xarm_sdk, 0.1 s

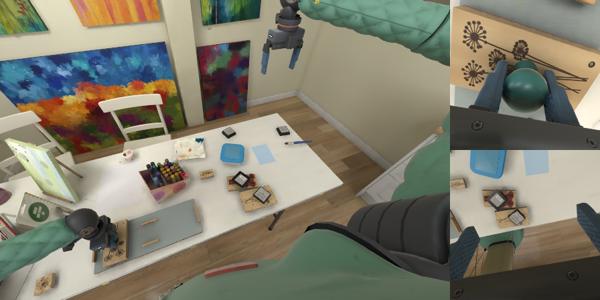R 672 -442 549, 0 0 -100, 0 -100 0, 110. L 464 335 56, 0 0 -100, 100 6 0, 38. Base. Camera 134 -28 832, 61 -23 -76, -35 -94 0
right.set_servo_cartesian([672.2, -441.9, 549.2, -180.0, 0.1, 0.0])
right.set_gripper_position(850)
left.set_servo_cartesian([463.5, 335.4, 56.3, -179.9, 0.1, 93.6])
left.set_gripper_position(295)
base.move(0.0, 0.0, 0.0)

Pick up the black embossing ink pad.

right.set_servo_cartesian([671.6, -442.3, 549.4, -179.9, 0.1, 0.0])
left.set_servo_cartesian([463.1, 335.2, 49.1, -179.8, 0.0, 83.5])
left.set_gripper_position(0)
